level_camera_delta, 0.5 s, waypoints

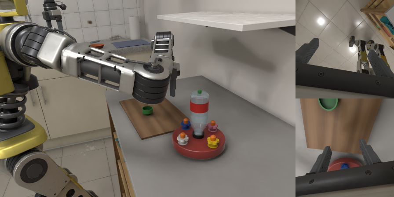R 48 336 785, 0 100 0, 76 0 65, 62. L -509 127 1255, 0 100 0, 73 0 -69, 110. Base. Camera 450, -3 40 92, 100 7 0

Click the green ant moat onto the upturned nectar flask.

R423557560500466500500 L500500500 B500500500
